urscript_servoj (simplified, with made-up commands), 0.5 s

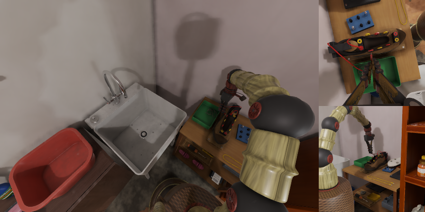R joints -19 31 18 71 -10 65 -57, 681 173 152, -3 -18 -98, -98 17 0, 1. Torso joints 159. Base. Head 39 54. Camera 36 240 841, 46 37 -81, 62 -78 0
servoj([-0.3235, 0.5332, 0.3224, 1.2343, -0.1733, 1.1390, -0.9938])
rq_move(252)
set_torso([0.159])
set_base([0.000, 0.000, 0.0000])
set_head([0.6741, 0.9407])

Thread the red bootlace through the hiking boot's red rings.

servoj([-0.3085, 0.5194, 0.3321, 1.2532, -0.1768, 1.1223, -1.0047])
rq_move(255)
set_head([0.6725, 0.9414])
